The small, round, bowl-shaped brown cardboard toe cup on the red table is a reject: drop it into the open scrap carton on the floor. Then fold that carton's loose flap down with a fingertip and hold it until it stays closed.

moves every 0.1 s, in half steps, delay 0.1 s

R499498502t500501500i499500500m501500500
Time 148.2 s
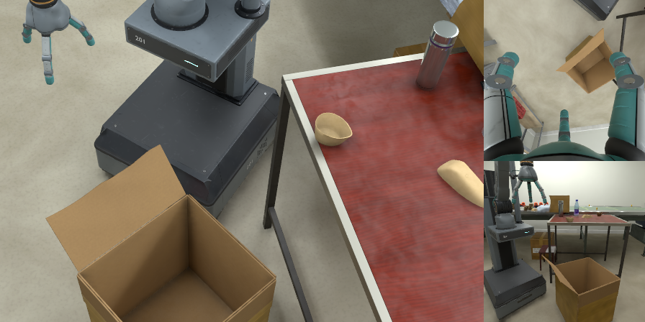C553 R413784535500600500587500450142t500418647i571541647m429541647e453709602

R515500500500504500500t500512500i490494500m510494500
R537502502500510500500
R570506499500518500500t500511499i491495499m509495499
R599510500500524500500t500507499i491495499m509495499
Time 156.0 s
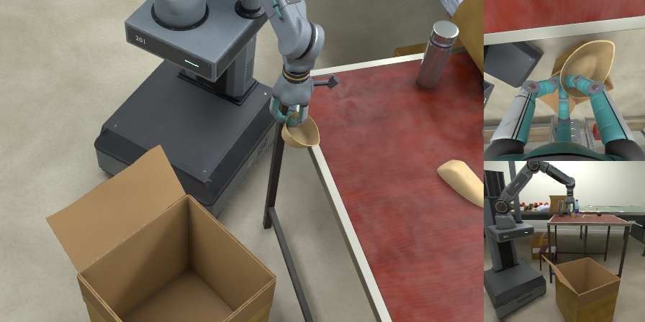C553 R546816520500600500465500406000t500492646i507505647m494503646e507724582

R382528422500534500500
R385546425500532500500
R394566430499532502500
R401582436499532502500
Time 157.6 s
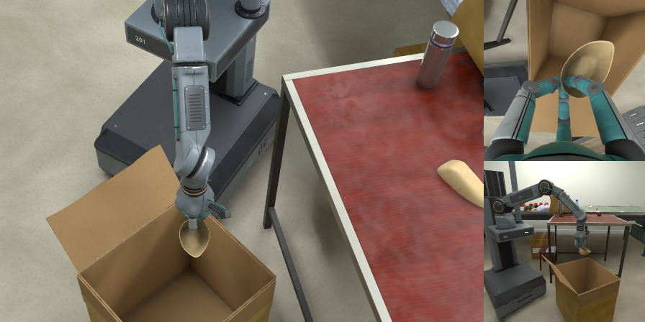C553 R492878484500600500409500458000t500492646i507505647m494502645e485767545

R460624474498528499500
R463612478500522500500
R470592482
R477570486497506501500
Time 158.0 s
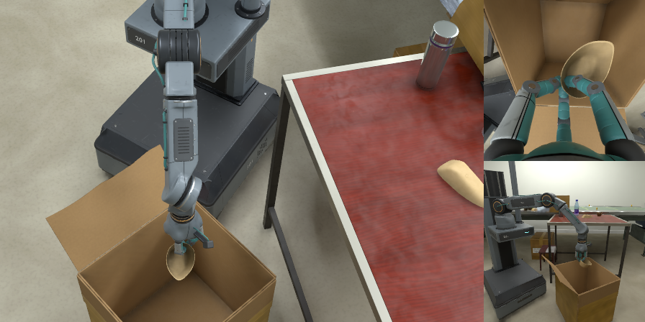C553 R486897480500600501404501472000t500492646i507505647m494502645e481788541

R486542491
hold
hold
hold
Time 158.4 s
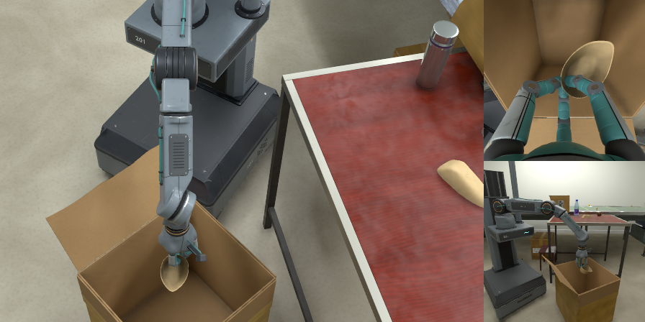C553 R482909478500600500403500476000t500492646i507505647m494502645e479798540

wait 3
R502496501
hold
Rm509494495
hold
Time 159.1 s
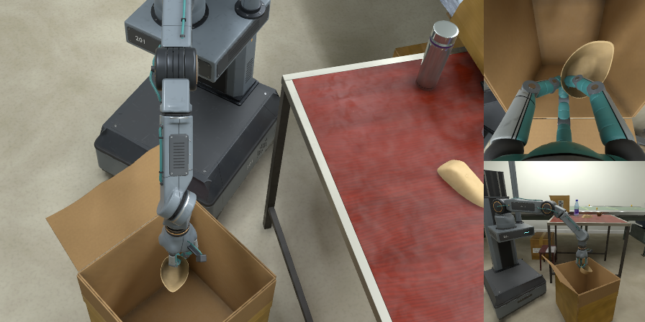C553 R482909477500600500403500476000t500492646i507505647m494502645e479798540

Rm510496494
hold
hold
Rt500497500i503501500m498502500
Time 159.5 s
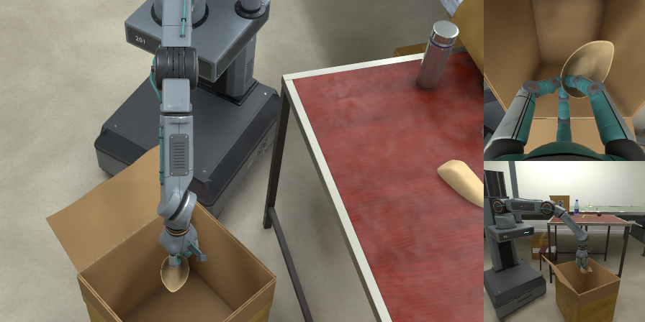C553 R482909477500600500403500476000t500492646i507505647m494503646e479798540

Rt500497499
Rt500492503i506503503m498503500
Rt500492503i506504503m499504500
Rt500492503i506504503m498503500
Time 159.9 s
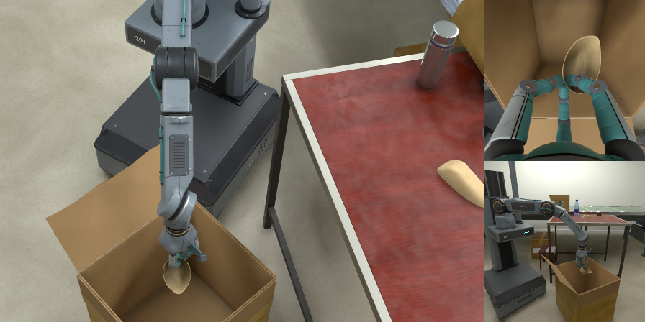C553 R482909477500600500403500476006t500489646i510506648m492504645e479798540

Rt500492503i506504502m497501500
Rt500491502i506503502
Rt500491502i506503502m497501500
Rt500491502i507503502m497501500
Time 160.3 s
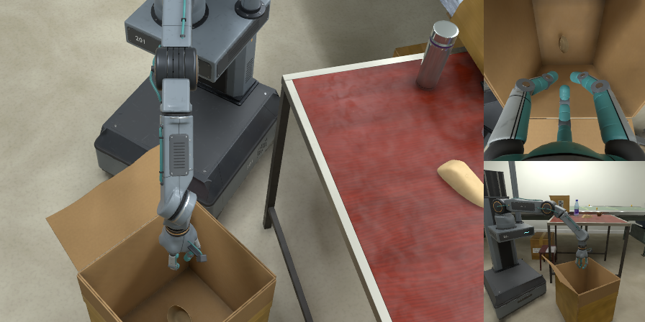C553 R482909477500600500403500476019t500479650i516510651m490507645e479798540

Rt500491502i507503502
Rt500491501i507503501m497501499
Rt500491501i506504501m497501500
Rt500491501i506504501m498502500
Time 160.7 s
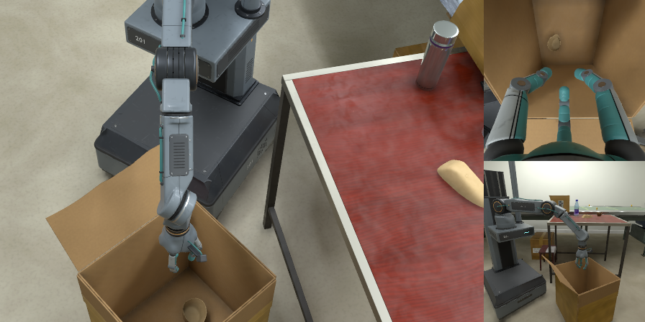C553 R482909477500600500403500476035t500467652i525514653m487507645e479798540

Rt500491501i506504501m497502501
R492488512t500469497i521512500m487508502
R478472531t500469496i522512500
R459448554t500469494i522512498m487507501
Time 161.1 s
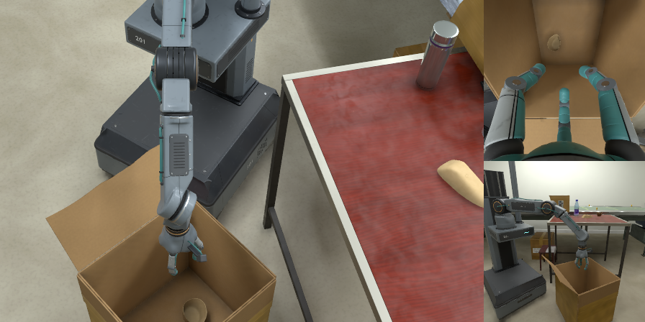C553 R482909477500600500403500476049t500457653i531518654m484509645e479798540

R444430575t500470489i521512495m487508500
R436418589t500471487i521512494m487507500
R432412594t500472484i521512492
R431410597t500479486i520512490m495503500
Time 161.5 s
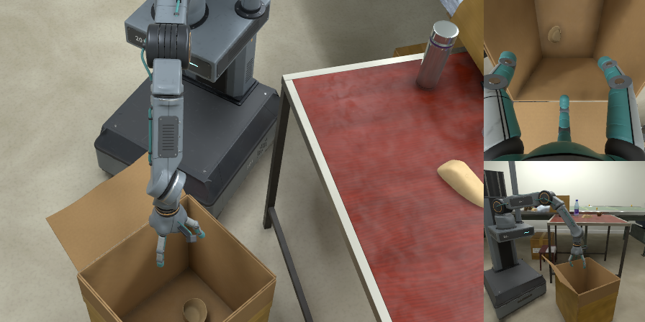C553 R474900488500600499403500476117t500410642i561535651m466520647e474779542

R429410597t500485488i518510490
R429414595t500490491i517510488
R433422590i514508489
R437434585t500500499i507504493
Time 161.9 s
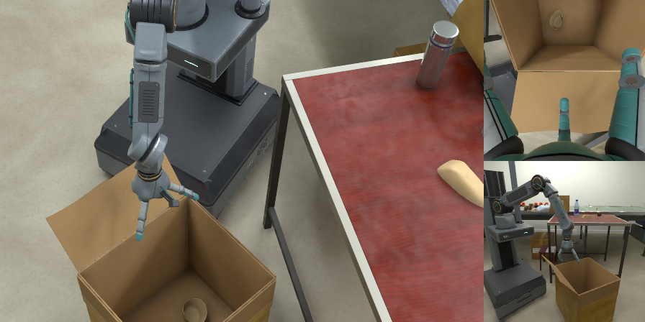C553 R463885503500600499403500476142t500387627i585549639m461522647e467758549

R439444579t500503501i507504493
R440458575i507504493
R441472573
R441494571i507504493
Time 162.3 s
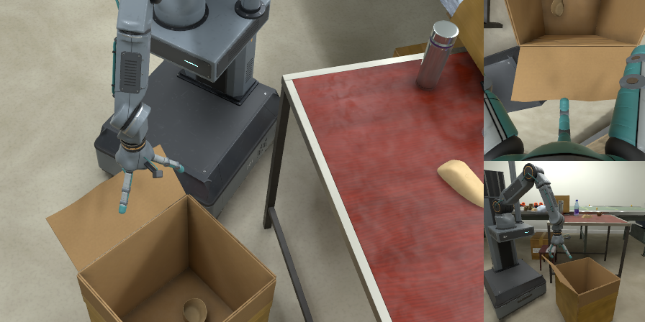C553 R453876517500600499403500476142t500388626i590552635m461522647e460745557

R443516566i506504493
R454540552i505503494
R467562536
R490572511i504502495
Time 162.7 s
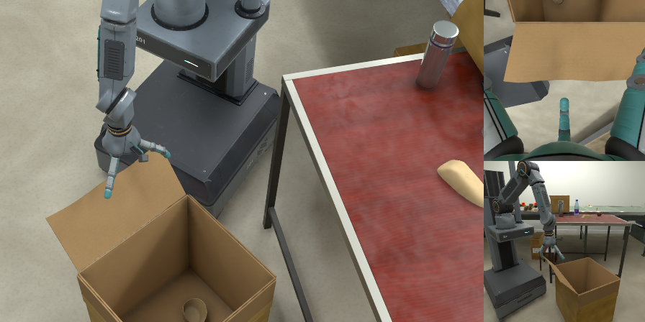C553 R444877527500600499403500476142t500389626i596555629m461522647e452743560

R511574491
R524564476
R528552473i504503495
R521536480500500500500
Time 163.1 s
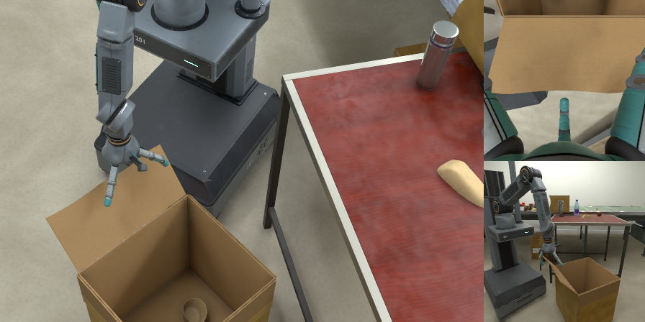C553 R444889527500600500403500476142t500389626i596555629m461522647e451752554

R512520489
Ri502501497
hold
R500498500
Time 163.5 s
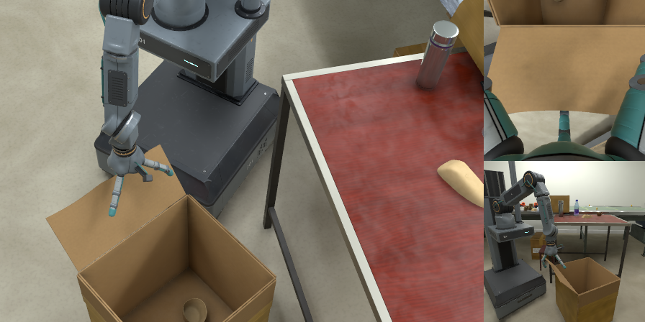C553 R446894525500600500403500476142t500389626i598557627m461522647e453757551

Ri503502496
R501496498i504502495
R509484492
R518470483
R528458473
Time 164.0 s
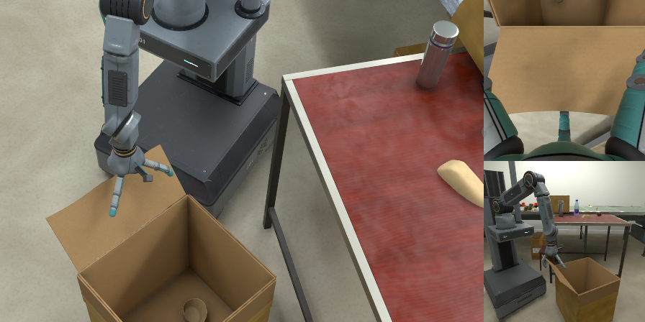C553 R447893524500600500403500476142t500389626i596556628m461522647e453757551

R534452465
R541452459
R547454452
R553458446m500500499
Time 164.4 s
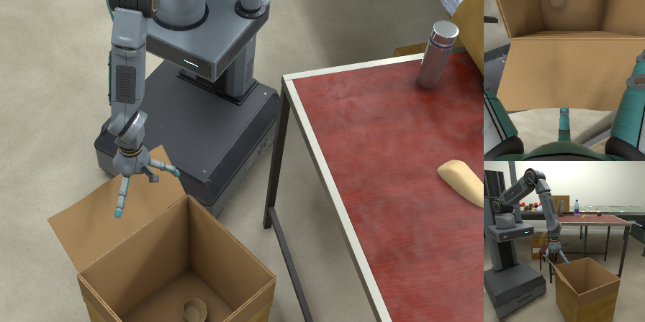C553 R452886519500600500403500476142t500389626i596556628m461523647e458752552

R560464437
R569474430
R573486425
R575502423m501499500
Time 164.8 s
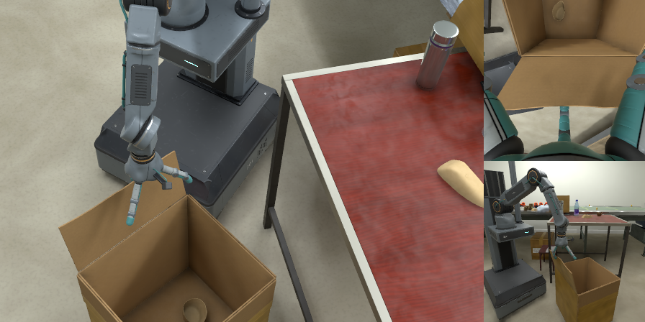C553 R461880509500600500403500476142t500389626i596556628m461523646e466752552

R575516423
R575530425m501499501
R571542428
R566554433
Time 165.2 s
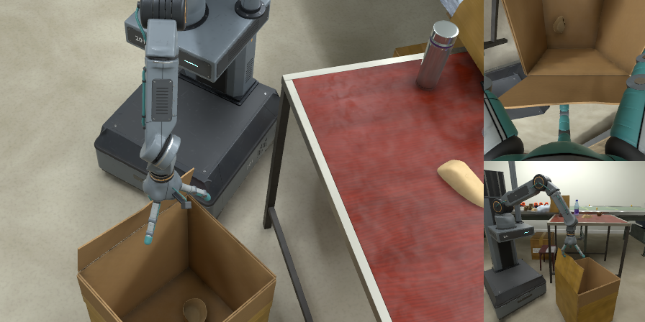C553 R474882496500600501403500476142t500389626i596556628m461522646e474760547

R562566438
R554574444
R550578449
R541578459
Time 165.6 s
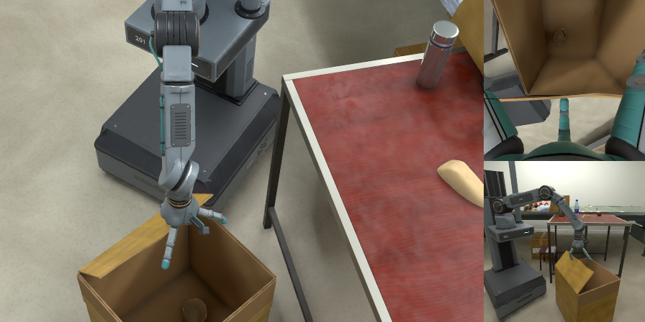C553 R484893485500600501403500476142t500389626i596556628m461522647e481776543

R531574468
R522568478
R516562484
R511554491
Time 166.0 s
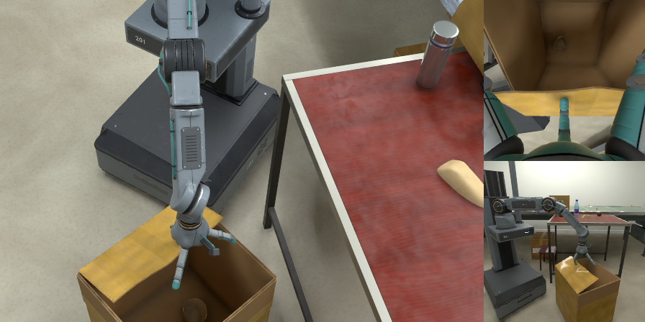C553 R490904479500600501403500476142t500389626i596556628m461522647e484794541

R506544494m500501500
R503528497
R501516498
R500506500
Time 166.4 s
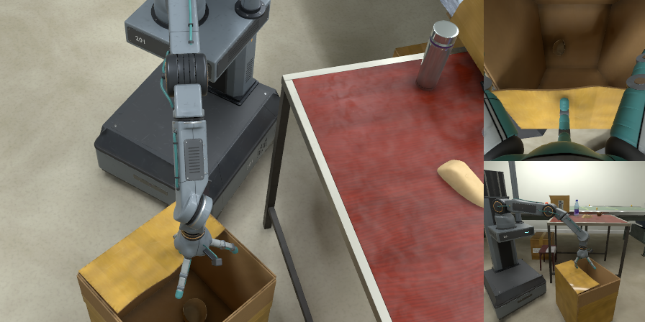C553 R492914478500600500403500476142t500389626i596556628m462522647e485804541

R499504502
R499504502
R499504502
hold
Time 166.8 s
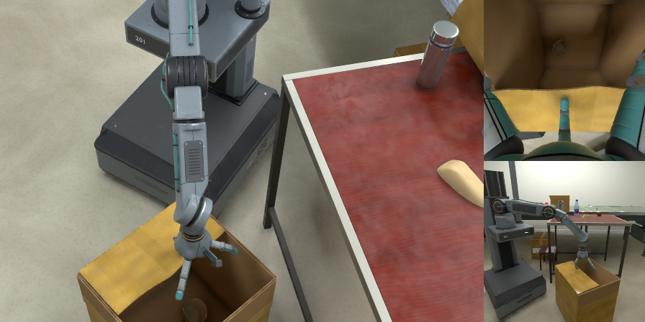C553 R492915477500600500403500476142t500389626i596556628m462523647e485806541

R500502500
R500502500
R500504500
hold
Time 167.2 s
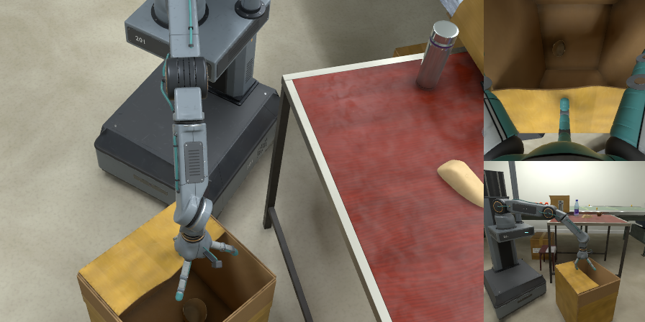C553 R492916477500600500403500476142t500389626i596556628m462523647e485807541

R499504502m499499499
hold
hold
Rm499499500
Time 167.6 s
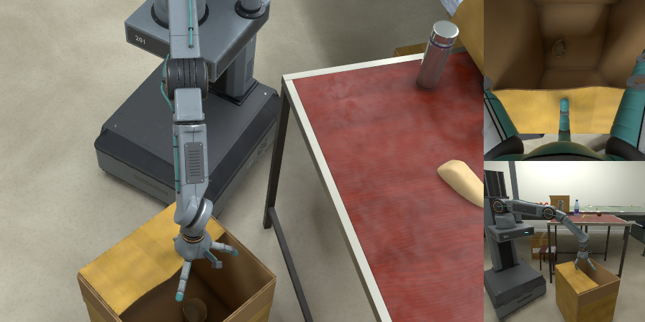C553 R492916477500600500403500476142t500389626i596556628m461523646e485808541

Rm499499501
Rm498499502
Rm498499503
Rm498499503
Rm498499503
Rm498499502
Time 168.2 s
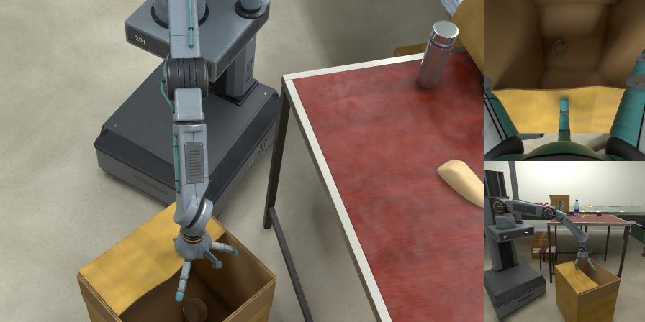C553 R492916477500600500403500476142t500389626i596556628m461522647e485808541

Rm498499500
Rm497500498
Rm497500497
Rm496501496
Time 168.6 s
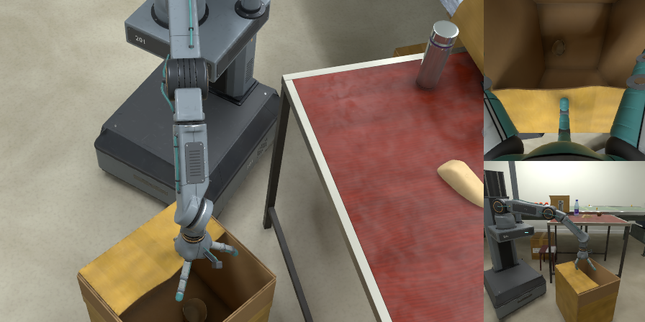C553 R492916477499600501403500476142t500389626i596556628m461522647e485808541

hold
Rm497500499
Rm499500502
Rm503498504
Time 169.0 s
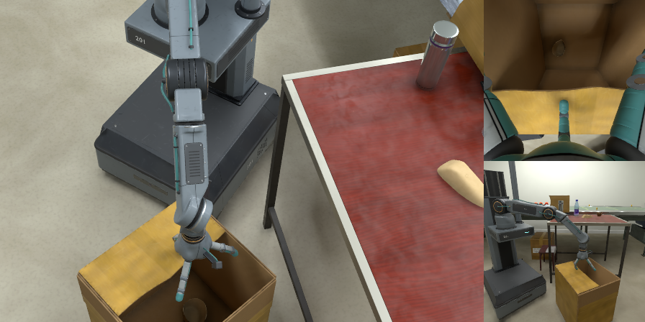C553 R492917477500600500403500476142t500389626i596556628m459523644e485808541

Rm509497504
R499486502t500529520i475486518m465522499
R500464500i475486518m459525495
R499432502i478487514m456527490
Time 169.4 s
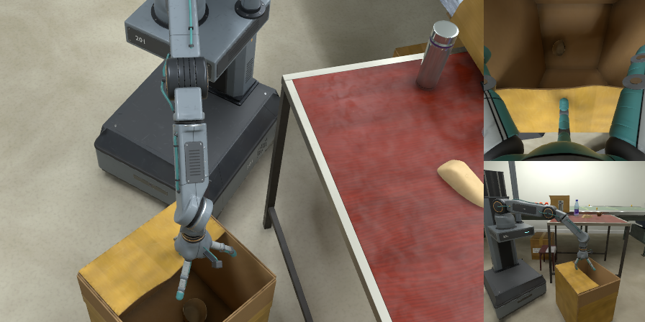C553 R492915477500600501403500476142t500402637i586550638m449529650e485807541

R498400499i492495503m485509494
R500378500m503498502
R500372500m509494505
R499376502m508495504
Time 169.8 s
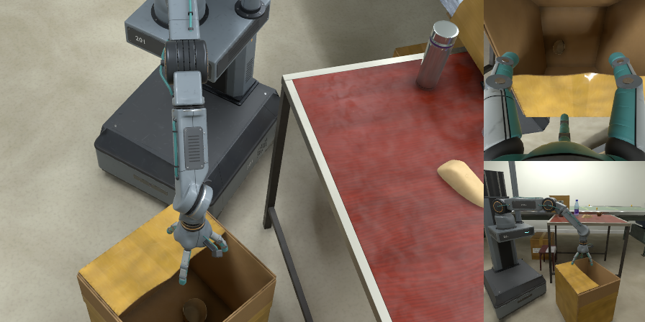C553 R492900477500600500403500476142t500418646i570540647m423545644e485793541

R499386502
R499402502
R499420502
R499444502
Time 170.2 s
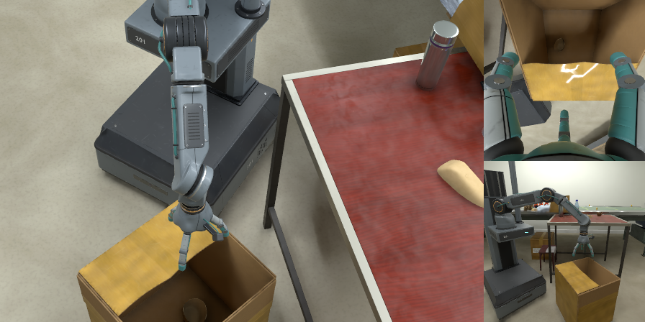C553 R492882477500600500403500476142t500418646i571541647m429541647e485777543

R499466502
hold
hold
hold
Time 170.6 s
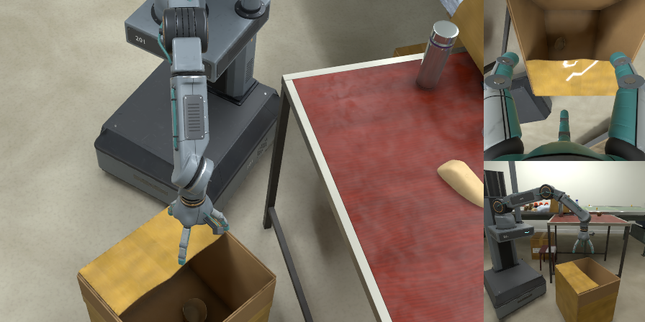C553 R492877477500600500403500476142t500418646i571541647m429541647e485772544

hold
hold
hold
hold
R499500502
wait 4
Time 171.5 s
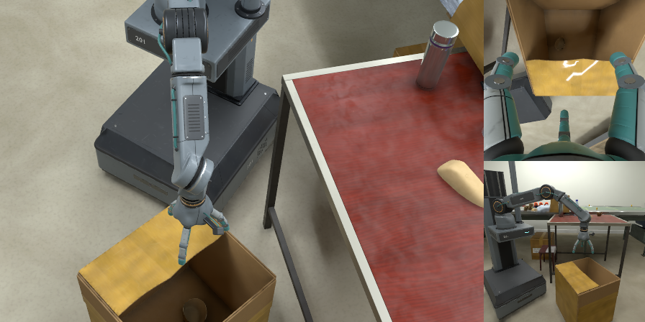C553 R492877477500600500403500476142t500418646i571541647m429541647e485772544

hold
hold
hold
hold
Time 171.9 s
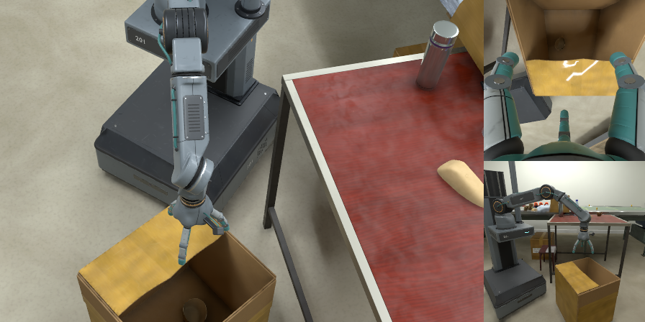C553 R492877478500600500403500476142t500418646i571541647m429541647e485772544

hold
hold
hold
hold
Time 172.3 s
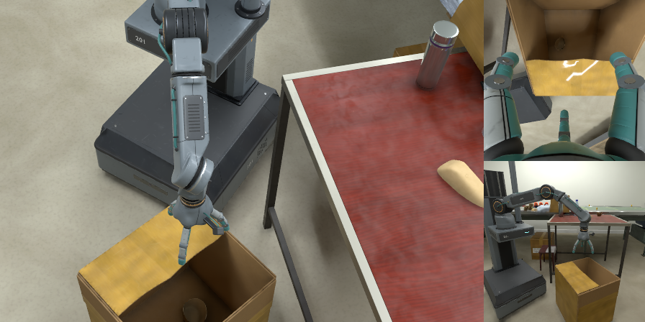C553 R492877478500600500403500476142t500418646i571541647m429541647e485772544

done
